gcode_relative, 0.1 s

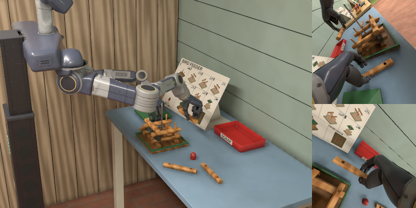R 656 -160 148, -1 2 -100, 100 3 -1, 16, tips 15 30 124, 24 61 126, 6 62 125, -10 42 56, -22 42 51. L 571 86 45, 2 -10 -100, -26 96 -10, 34, tips 15 -22 124, 24 -70 126, 6 -70 125, -10 -41 58, -22 -40 52. Base. Camera -256 -1772 1021, 38 84 -40, 91 -41 1

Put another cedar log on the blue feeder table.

T1 G91 G1 X2.7 Y-14.5 Z-17.3 A-0.2 B-0.1 C0.1 S2.1
T2 G91 G1 X-2.2 Y-3.0 Z12.9 A0.1 B-0.1 C3.5 S37.0
T2 M100 (little) 0.8 0.9 2.3
